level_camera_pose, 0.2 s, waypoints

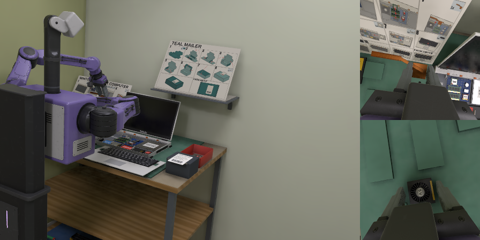R -525 621 1883, -44 87 22, 44 0 90, 73. L -410 435 2063, 22 87 45, 90 -1 -44, 34. Base. Camera 1486, 3 26 97, 100 -10 0
R369655721456587522544500590073 L398609766522587545590499456034 B500500500

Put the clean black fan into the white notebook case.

R369659721456587522544499590073 L398609766522587545590500456001
